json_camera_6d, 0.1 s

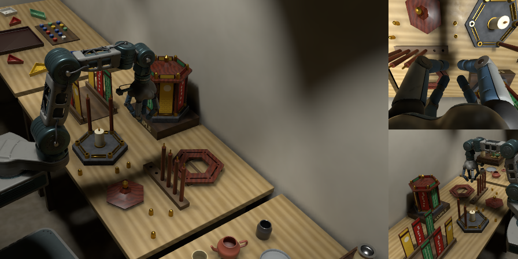R -206 -58 1728, -8 80 60, 16 -58 80, 31, tips 0 -25 157, 26 0 157, 0 25 157, -25 0 158. Base. Camera 1269, 8 -80 -60
{"arm": {"position": [-0.206, -0.058, 1.728], "rotation": [-0.983, -0.163, 0.078, 0.160, -0.582, 0.797], "gripper": 0.031, "thumb": [0.000, -0.025, 0.157], "index": [0.026, 0.000, 0.157], "middle": [0.000, 0.025, 0.157], "ring": [-0.025, 0.000, 0.158]}, "base": [0.000, 0.000, 0.000]}

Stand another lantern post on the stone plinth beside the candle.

{"arm": {"position": [-0.171, -0.024, 1.704], "rotation": [-0.984, -0.160, 0.083, 0.162, -0.582, 0.797], "gripper": 0.031, "thumb": [0.000, -0.025, 0.157], "index": [0.026, 0.000, 0.157], "middle": [0.000, 0.025, 0.157], "ring": [-0.025, 0.000, 0.158]}, "base": [0.000, 0.000, 0.000]}
